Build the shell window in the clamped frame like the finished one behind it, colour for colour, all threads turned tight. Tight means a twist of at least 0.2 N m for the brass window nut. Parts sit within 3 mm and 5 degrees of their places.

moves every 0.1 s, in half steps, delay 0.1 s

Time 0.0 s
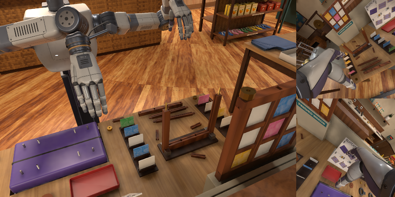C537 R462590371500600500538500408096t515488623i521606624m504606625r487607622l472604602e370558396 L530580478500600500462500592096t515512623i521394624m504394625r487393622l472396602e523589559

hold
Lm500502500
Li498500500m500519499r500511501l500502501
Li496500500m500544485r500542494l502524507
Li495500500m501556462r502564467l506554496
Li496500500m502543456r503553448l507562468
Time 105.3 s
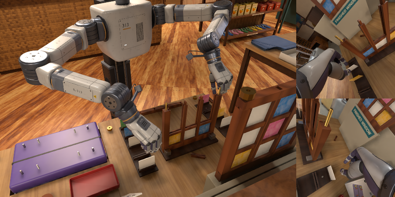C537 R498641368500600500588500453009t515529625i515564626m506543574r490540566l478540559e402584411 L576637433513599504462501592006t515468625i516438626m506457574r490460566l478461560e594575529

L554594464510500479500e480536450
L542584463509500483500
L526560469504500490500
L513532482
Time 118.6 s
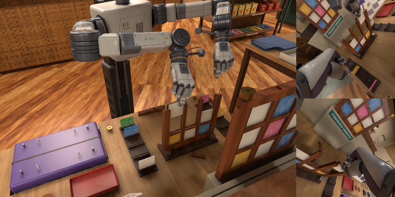C537 R526620398477595480531488406000t515541624i516553625m506545563r490543556l478542550e449568411 L574619452500600500504500600004t515467624i515440626m506457574r490460566l479461560e600572555

R500588500e509538497
R501564501e507528499
R500538500e506516500
R500516500
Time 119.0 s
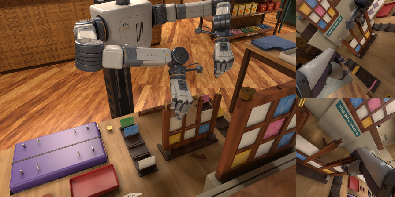C537 R527634398477595480531488406000t515541624i516553625m506545563r490543556l478542550e450574411 L574619452500600500504500600004t515467624i515440626m506457574r490460566l479461560e600572555

R499506499
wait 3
Rt501505498i501495498
Rt500501500i500501500
Rt500498500i500502500
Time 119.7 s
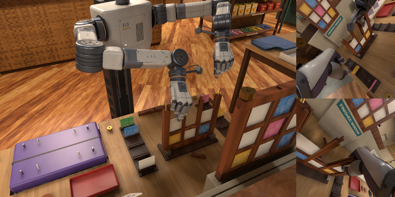C537 R526634398477595480531488406000t515540624i517553625m506545563r490543556l478542550e450574411 L574619452500600500504500600004t515467624i515440626m506457574r490460566l479461560e599572555

Rt500496500i499504500
Rt500496500i499504500
hold
Ri499503500m500500502r500499502l500499501
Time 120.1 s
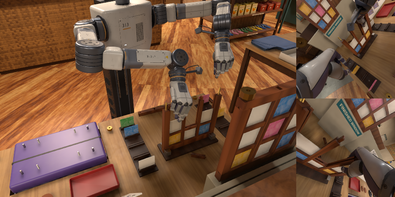C537 R526634398477595480531488406001t515536624i516557625m506545563r490543556l478542550e450574411 L574619452500600500504500600004t515467624i515440626m506457574r490460566l479461560e600572555

Ri500502500m500498504r500498504l500499503
R500488500t501499500i500502500m500498508r501497505l501498506 L497518508500494497500t500502500i500498500
R500466500m500499504r500498506l501499504 L491548522502484490500
R496434493501498499500t500499500m500500502r500499504 L484576535502474484500
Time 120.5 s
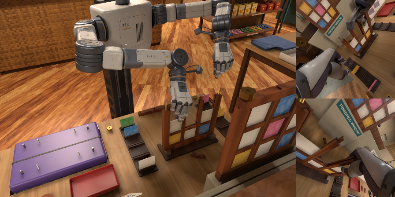C537 R526632398477595480531488406002t515535624i516559625m506543569r490540561l478540555e450573411 L574623454503600500500500600005t515468624i516439626m506456574r490460566l479461560e600573556

R490410481504496493500t500499500m500500502l501498503 L481586541502470482500
R483412453509496489500m500500502r500500502e445462492 L479588542502470482500e499524493
R476436420513496488500m500500502r500500502 L479588539502470482500
R464468396513496488500m500500502r500500502l500500501 L479586536505470482500
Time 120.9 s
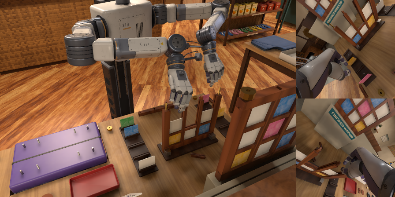C537 R524616390483597484533490406003t515534624i516559625m507544571r490540564l479538558e441567410 L571639462514599503480500598007t515469624i516438626m506456574r490460566l479461560e600578556

R448488392513496488500m500500502r500500502l500501501 L482588536505470482500
R428500402510496487500m500500502e408518491 L485574531505474485500
R410506420510496487500m500500502e397516497 L488550522503482489500
R397510436510494487500e390516504 L494524511502490493500
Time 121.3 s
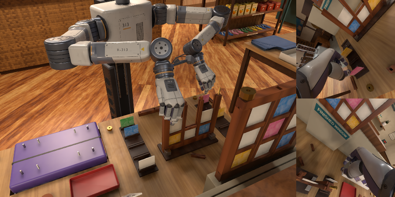C537 R512616371491599492535495406003t515534624i516559625m507543573r490540566l479539559e423570408 L568654468523597509463500593007t515469624i516438626m506456574r490460566l479461560e599586550

R394512441513494488500e388520511
R397514436512496489500e401520515
R405514427509498492500
R426512438506498494500
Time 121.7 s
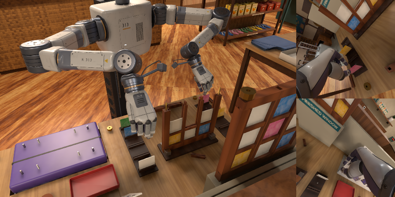C537 R492618359499600499538500407003t515534624i516559625m507543574r490540566l479539559e405574410 L568655469524596510462500592007t515469624i516438626m506456574r490460566l479461560e599587549

R461506465
R489502491
hold
hold
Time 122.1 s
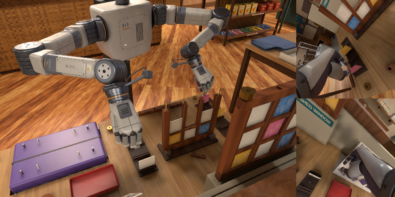C537 R487619354500600501538500408003t515534624i516559625m507543574r490540566l479539559e401575411 L568655469524596510462500592007t515469624i516438626m506456574r490460566l479461560e599587549

L500518500501500501500
L500534500e499512496
L500540500e499510493
L500528500t500494500i500506500e500508497
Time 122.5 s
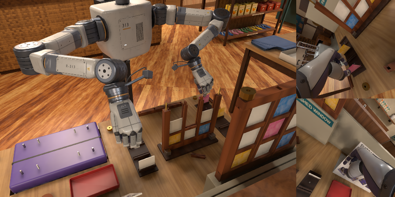C537 R487619354500600501538500408003t515534624i516559625m507543574r490540566l479539559e401575411 L568659469524597510462500592007t515469624i516438626m506456574r490460566l479461560e599588548

L500516500
Li500506500
R500500500 Lt500495500i501507500
L500500500t500495500
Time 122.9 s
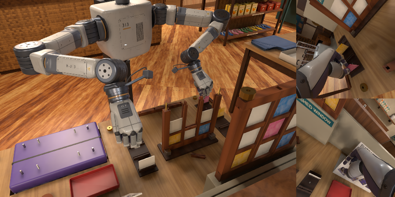C537 R487619355500600501538500408003t515534624i516559625m507543574r490540566l479539559e401575411 L568662469524597510462500592000t515463624i516445626m506456574r490460566l479461560e599589548

Li501505499
Lt500498499
Lt501494498i501507498m500500499r500500499l500500499
L500488500t501490496i502511496m500500497r500500497l501500497
L500468500t501488496i502513495
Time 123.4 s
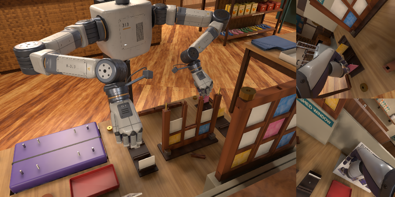C537 R487619354500600501538500408003t515534624i516559625m507543574r490540566l479539559e401575411 L568662469524597510462500592000t515461625i517447626m506456573r490460565l478461559e599589548

L493444487499498501500t501487495m500500497r500500497
L481428463497496500500t501488496m500500497r500500497l501500497
L469418436496496499500m500500497e489462433
L463420421494496497500m500500497r500500497e482462418
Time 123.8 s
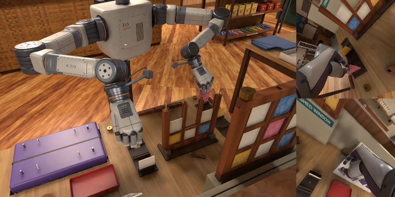C537 R487619355500600500538500408003t515534624i516559625m507543574r490540566l479539559e401575411 L566650465523597509460501592000t514460624i517448626m506456569r491460561l479461556e598584542

Re499498501 L459424417494496497500t502488496m500500497r499500497l500500498e475462413
L459428420494494497500e470464417
L458426421494494497500m500500497r500499498l500499498
L458424421493496498500
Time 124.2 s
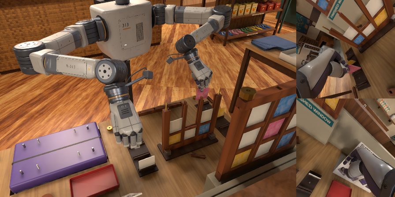C537 R487619354500600501538500408003t515534624i516559625m507543574r490540566l479539559e401575411 L558636449525597506457505590000t514460624i517448626m507456566r490460558l479461553e592577526

L458426421493496498500
L458426421494496497500m500499498r499499499l500499499
L455426421494496497500e448462428
L455426421494496497500e443458432
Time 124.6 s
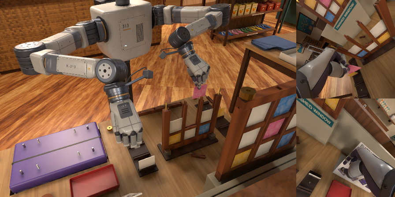C537 R487619354500600500538500408003t515534624i516559625m507543574r490540566l479539559e401575411 L550621433526596504455509589000t514460624i517448626m507456564r490459557l479459552e583570512

L455428421494496497500r500498499l500499499
L455428421494496497500
L456428420493496498500
L459430417
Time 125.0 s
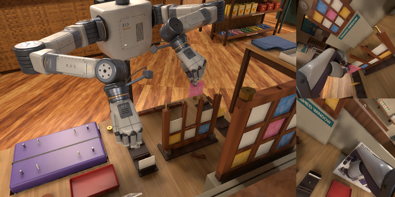C537 R487619354500600501538500408003t515534624i516559625m507543574r490540566l479539559e401574411 L541607418528596501453513587000t514460624i517448626m507455563r490457556l478458551e571564499

L467444429496498499500
L480462444
L496484465
L510500476e487494493
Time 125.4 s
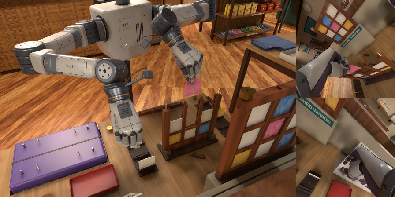C537 R487619354500600501538500408003t515534624i516559625m507543574r490540566l479539559e401574411 L536597405528596500451514586000t514460624i517448626m507455563r490457556l478458551e561561492

L512508486e497496500
Le499500499
L501502499
hold
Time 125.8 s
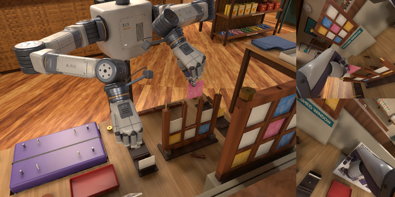C537 R487619354500600501538500408003t515534624i516559625m507543574r490540566l479539559e401574411 L537598402528596499452515586000t514460624i517448626m507455563r490457556l478458551e560561492

hold
L501500499506500500500
L500504497510502502500t503488496
L500510497
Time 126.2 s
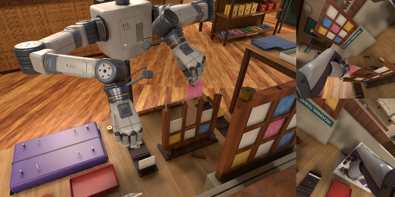C537 R487619355500600500538500408003t515534624i516559625m507543574r490540566l479539559e401574411 L538598402528596501452513587000t514460624i517448626m507455563r490457556l478458551e559561491

L499520499
L500524500
L500526500
L500524500
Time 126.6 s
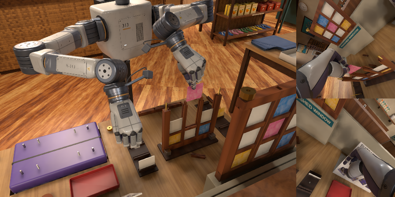C537 R487619354500600501538500408003t515534624i516559625m507543574r490540566l479539559e401574411 L537601402528596503452511587000t515460624i517448626m507455563r490457556l478458551e560563491

L500526500
L500546500
L500568500
L500590500e504542493
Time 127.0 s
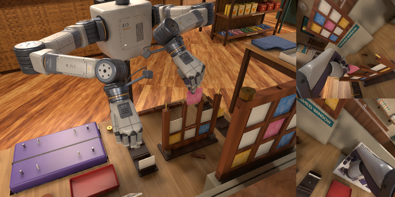C537 R487619354500600500538500408003t515534624i516559625m507543574r490540566l479539559e401574411 L537609402528596503452511587000t515460624i517448626m507455563r490457556l478458551e560568490

L501596499e504540496
L501596501
L499588501
R500500500 L500564500
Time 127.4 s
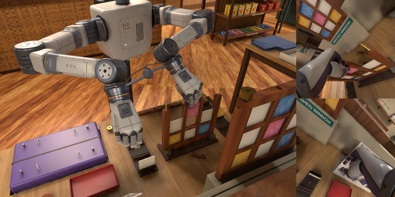C537 R487619354500600501538500408003t515534624i516559625m507543574r490540566l479539559e401574411 L537627402528596503452511587000t515460624i517448626m507455563r490457556l478458551e561576490

L500538500
L500516500
hold
hold
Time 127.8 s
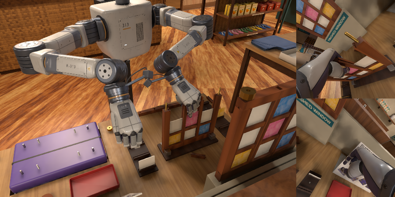C537 R487619354500600501538500408003t515534624i516559625m507543574r490540566l479539559e401574411 L537634402528596503452511587000t515460624i517448626m507455563r490457556l478458551e561579489

hold
Lt502494498i501506498
Lt500501500i500501500
Lt500502500i500498500
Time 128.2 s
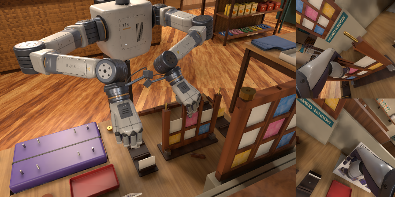C537 R487619354500600501538500408003t515534624i516559625m507543574r490540566l479539559e401574411 L537634402528596503452511587000t515461624i516448626m507455563r490457556l478458551e561579489

Lt500504500i500496500
Lt500506500i499492500m500501503r500501502l500501501
Li499488499m500500506r500503503l501503503
Lt501502500i499492499m500500506r500502506l500501504
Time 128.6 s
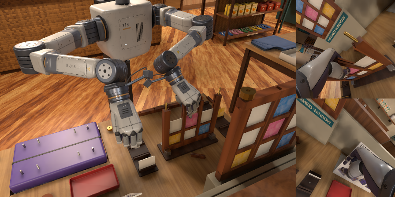C537 R487619354500600501538500408003t515534624i516559625m507543574r490540566l479539559e401574411 L537634402528596503452511587003t515467624i516442626m507456566r490459558l478459552e561579489

Li499497499m500500507r500501504l500501503
Li500501500r500500503l500499504
Lt500499500m500501504r500500502l501501504
L500488500m500500502r500500502l501501504
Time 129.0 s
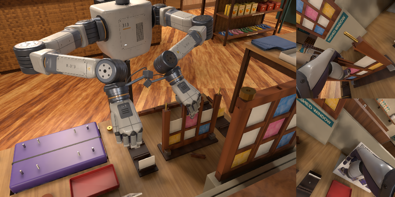C537 R487619354500600501538500408003t515534624i516559625m507543574r490540566l479539559e401574411 L537634402528596503452511587004t515467624i516440625m507456572r490460562l478460557e561579489

L500464500m500500502r500500502
L503434511r500500502
L508412528r500500502e522446520
L503432555r500500502
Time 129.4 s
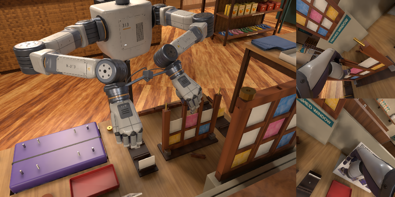C537 R487619354500600501538501408003t515534624i516559625m507543574r490540566l479539559e401574411 L538624404528596503452511587003t515466624i516440625m507456574r490460565l479461559e563574491

L490486579
L480550586
L482590573e529540519
L489586546e514534509
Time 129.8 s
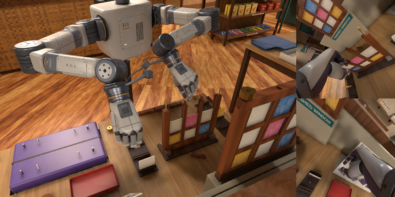C537 R487619355500600501538500408003t515534624i516559625m507543574r490540566l479539559e401574411 L535628419528596503453512587003t515466624i516440625m507456574r490460566l479461559e570574497

L494552523e506522503
hold
L499500501
hold
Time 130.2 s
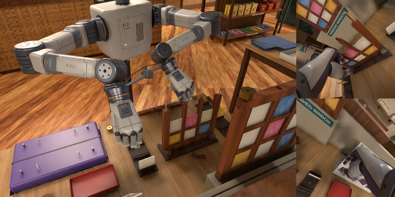C537 R487619354500600501538500408003t515534624i516559625m507543574r490540566l479539559e401574411 L534634422528596503452511587003t515466624i516440625m507456574r490460566l479461559e571577497

hold
hold
B500499503
B499496513
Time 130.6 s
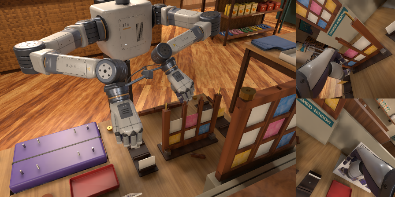C537 R487619354500600501538500408003t515534624i516559625m507543574r490540566l479539559e401574411 L535634422528596503452511587003t515466624i516440625m507456574r490460566l479461559e571577497

B498491528
B496486544
B494482556
B493479566
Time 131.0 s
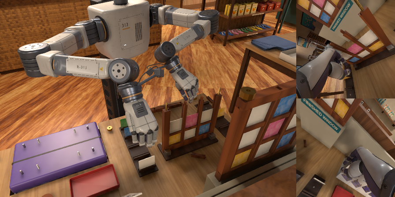C537 R503619357500600501548501413003t515534624i516559625m507543574r490540566l479539559e411574403 L543634429527596506443511581003t515466624i516440625m507456574r490460566l479461559e570577508

B491477573
B489477576
B488477576
B488479574
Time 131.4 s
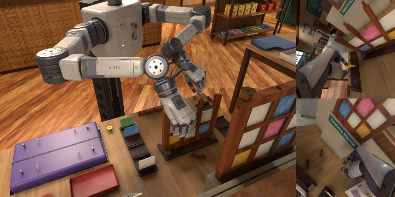C537 R531619367500600501566501425003t515534624i516559625m507543574r490540566l479539559e432574393 L554634446525596512427511567003t515466624i516440625m507456574r490460566l479461559e565577529

B487482567
B488485558
B491488545
B494492531
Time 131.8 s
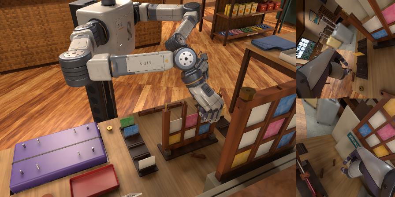C537 R551619381500600500578501437003t515534624i516559625m507543574r490540566l479539559e448574390 L560634463523596516416511554003t515466624i516440625m507456574r490460566l479461559e556577547

B496497515
hold
hold
hold
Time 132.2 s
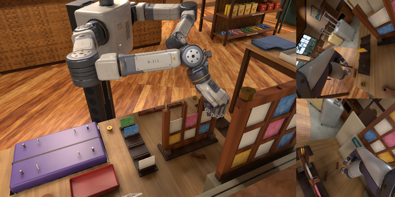C537 R553619384500600500579500439003t515534624i516559625m507543574r490540566l479539559e451574390 L561634466522596517415511552003t515466624i516440625m507456574r490460566l479461559e555577549

hold
hold
hold
hold
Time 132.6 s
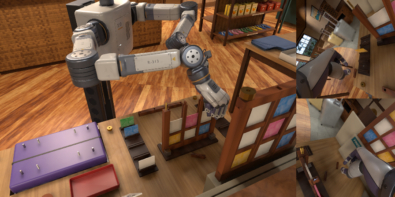C537 R553619384500600500579500439003t515534624i516559625m507543574r490540566l479539559e451574390 L561634466522596517415511552003t515466624i516440625m507456574r490460566l479461559e555577549

E488499
E462498
E428496
E400495
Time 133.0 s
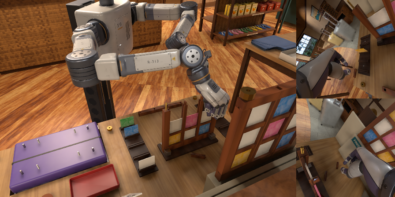C537 R553619384500600500579500439003t515534624i516559625m507543574r490540566l479539559e451574390 L561634466522596517415511552003t515466624i516440625m507456574r490460566l479461559e555577549

E388494
E395495
E422496
hold
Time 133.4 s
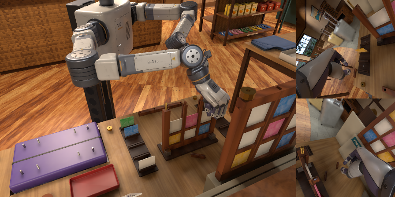C537 R553619384500600500579500439003t515534624i516559625m507543574r490540566l479539559e451574390 L561634466522596517415511552003t515466624i516440625m507456574r490460566l479461559e555577549

hold
hold
hold
hold
